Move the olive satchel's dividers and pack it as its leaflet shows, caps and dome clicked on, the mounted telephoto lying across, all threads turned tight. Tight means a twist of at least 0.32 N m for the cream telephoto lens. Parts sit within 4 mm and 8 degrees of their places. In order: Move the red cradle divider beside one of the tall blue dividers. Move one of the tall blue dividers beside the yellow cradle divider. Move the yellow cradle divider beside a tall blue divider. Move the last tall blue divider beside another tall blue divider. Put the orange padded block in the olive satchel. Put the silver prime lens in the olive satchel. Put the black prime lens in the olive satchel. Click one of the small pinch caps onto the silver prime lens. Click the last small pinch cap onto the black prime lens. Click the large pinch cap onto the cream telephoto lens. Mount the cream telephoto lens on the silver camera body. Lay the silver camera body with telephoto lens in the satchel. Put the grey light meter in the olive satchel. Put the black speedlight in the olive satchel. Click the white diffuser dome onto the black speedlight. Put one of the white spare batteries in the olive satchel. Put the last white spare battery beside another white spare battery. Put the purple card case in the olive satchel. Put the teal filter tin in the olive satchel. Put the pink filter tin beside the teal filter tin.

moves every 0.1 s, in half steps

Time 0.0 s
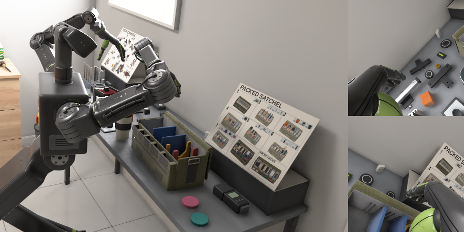C522 R507626615500600499594500533096t515488623i521606624m504606625r487607622l472604602e503592534 L440615689500600500405500467096t515512623i521394624m504394625r487393622l472396602e354606693

R500498498 L500498498
R500494498 L500494498
R500482498e500484502 L500482498e500484500
R500468498e500466500 L500466496e500468500
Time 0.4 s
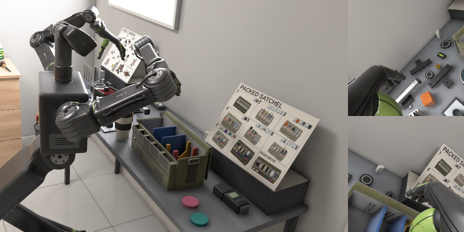C522 R507623615500600499594500533096t515488623i521606624m504606625r487607622l472604602e503591534 L440612689500600500405500467096t515512623i521394624m504394625r487393622l472396602e354605693

R500454496e500456500 L500452496e500456500
R500446496e498454502 L500444498e502450498
R500450498e498456502 L500448498e500454498
R500458498e500458502 L500458498e500460500
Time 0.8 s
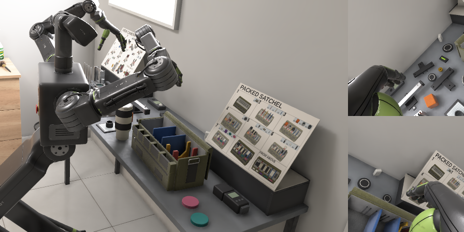C522 R507614615500600499594500533096t515488623i521606624m504606625r487607622l472604602e503581534 L440602689500600500406500467096t515512623i521394624m504394625r487393622l472396602e354595693

R500458498e500458502 L500458498e500462502
R500456498e500458502 L500456498e502460502
R500456498e500458502 L500456496e500460500
R500458496e500458500 L500458496e500460502
